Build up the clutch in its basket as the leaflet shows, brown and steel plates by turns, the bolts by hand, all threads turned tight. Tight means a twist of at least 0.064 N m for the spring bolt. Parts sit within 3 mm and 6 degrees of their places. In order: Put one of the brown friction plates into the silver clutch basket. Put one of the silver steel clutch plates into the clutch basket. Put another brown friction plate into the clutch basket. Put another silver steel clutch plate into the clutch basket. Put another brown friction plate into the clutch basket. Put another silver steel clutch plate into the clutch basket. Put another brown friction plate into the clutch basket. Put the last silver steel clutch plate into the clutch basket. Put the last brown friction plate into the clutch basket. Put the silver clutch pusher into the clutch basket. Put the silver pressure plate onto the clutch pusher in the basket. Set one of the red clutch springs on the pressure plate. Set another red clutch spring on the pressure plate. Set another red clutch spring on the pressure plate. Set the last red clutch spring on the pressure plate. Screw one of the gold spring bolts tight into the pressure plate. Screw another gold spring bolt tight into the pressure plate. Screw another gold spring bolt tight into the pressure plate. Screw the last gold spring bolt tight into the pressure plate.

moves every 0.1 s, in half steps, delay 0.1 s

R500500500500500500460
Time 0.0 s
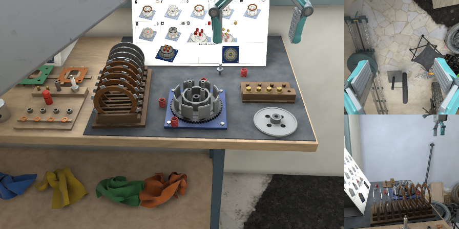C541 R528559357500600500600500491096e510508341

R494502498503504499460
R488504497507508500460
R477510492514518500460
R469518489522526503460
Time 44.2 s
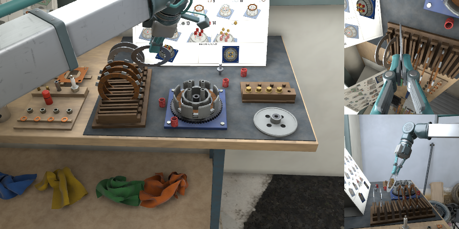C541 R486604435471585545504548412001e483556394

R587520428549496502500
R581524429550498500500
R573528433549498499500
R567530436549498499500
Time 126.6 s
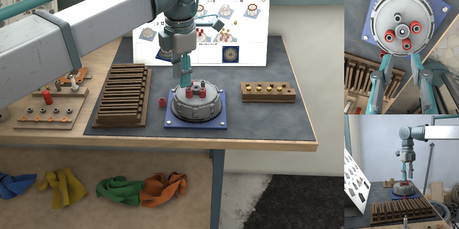C541 R499615416500600499537500407031e484558398

R445542528501548498500
R447556529500548500500
R450564529500548500500
R463564523500542500500
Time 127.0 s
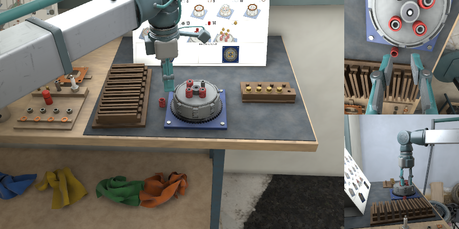C541 R491622421500600500510500400031e475563401

R473556518500532500500
R486540510500518500500
hold
hold
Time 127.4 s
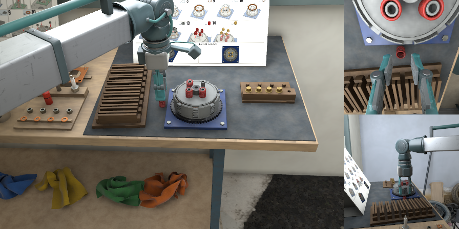C541 R486631424500600499492499400031e471572404

hold
hold
R502510501
R502520501503502499500
R502530501
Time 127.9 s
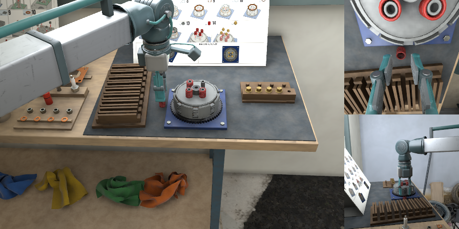C541 R486632424500600499492499400031e471573405

R500532500
R500526500500500500500
R500518500
hold
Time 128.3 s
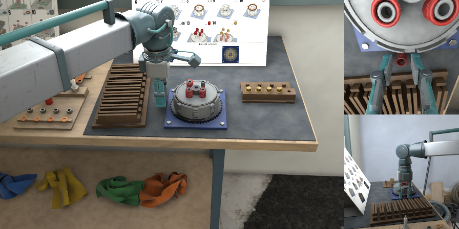C541 R486637424500600500491500400031e471577404

hold
hold
R500500500500500500484
hold
hold
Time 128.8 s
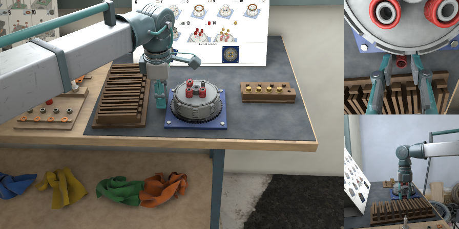C541 R486637424500600500491500400029e471578404

hold
hold
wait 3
R502474501500496500500
R504450501500492500500
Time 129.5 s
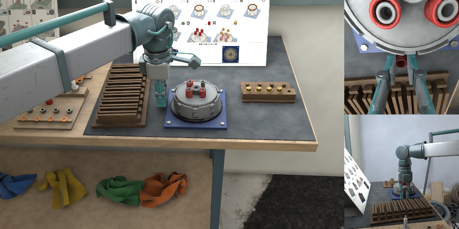C541 R486637424500600500491500400018e471578404

R509430501500478500500
R515426503500466500500
R527428503500456500500
R538428504500452500500
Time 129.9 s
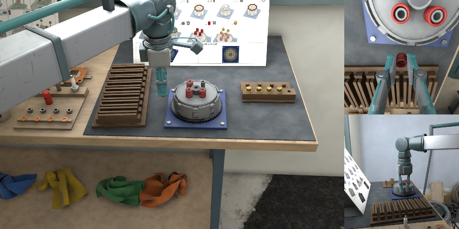C541 R488627424500600500504500400018e472570404

R555434501500452500500
R566442498500450500500
R577454496500450500500
R583466495500450500500
